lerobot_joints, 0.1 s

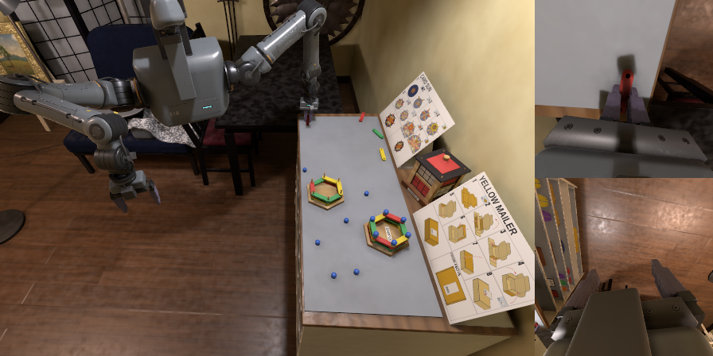R joints 132 38 -122 110 -75 29 157, 463 -223 278, 0 0 -100, 0 -100 0, 94. L joints 17 124 -121 117 10 5 -131, -87 592 23, 0 0 -100, -43 -90 0, 17. Torso joints 525. Base. Camera 1121 44 1011, -65 16 -75, 28 96 -4
{"right_j1.pos": 131.9, "right_j2.pos": 37.8, "right_j3.pos": -122.4, "right_j4.pos": 109.9, "right_j5.pos": -74.9, "right_j6.pos": 28.6, "right_j7.pos": 156.5, "right_grip.pos": 100, "left_j1.pos": 16.5, "left_j2.pos": 124.2, "left_j3.pos": -121.0, "left_j4.pos": 117.4, "left_j5.pos": 9.6, "left_j6.pos": 5.4, "left_j7.pos": -131.5, "left_grip.pos": 18, "t1.pos": 524.9, "forward.pos": 0.0, "left.pos": 0.0, "turn_left.pos": 0.0}

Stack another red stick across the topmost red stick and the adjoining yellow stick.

{"right_j1.pos": 132.1, "right_j2.pos": 37.8, "right_j3.pos": -122.4, "right_j4.pos": 109.7, "right_j5.pos": -75.0, "right_j6.pos": 28.8, "right_j7.pos": 156.4, "right_grip.pos": 100, "left_j1.pos": 16.0, "left_j2.pos": 127.1, "left_j3.pos": -119.8, "left_j4.pos": 118.9, "left_j5.pos": 8.3, "left_j6.pos": 6.7, "left_j7.pos": -132.5, "left_grip.pos": 0, "t1.pos": 523.3, "forward.pos": 0.1, "left.pos": 0.1, "turn_left.pos": 0.0}
